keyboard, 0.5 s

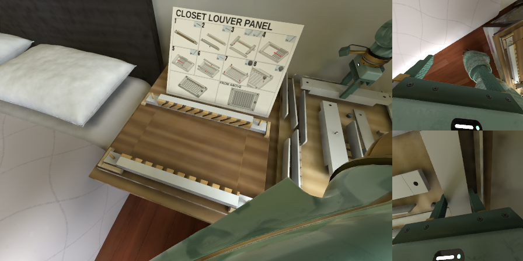R 563 441 481, 0 100 0, 31 0 95, 48. L -501 144 -8, 0 100 0, 88 0 47, 110. Base. Head -28 56. Camera 1277, 0 83 56, 100 0 0

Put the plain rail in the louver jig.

R> a1 r52 w1 x10
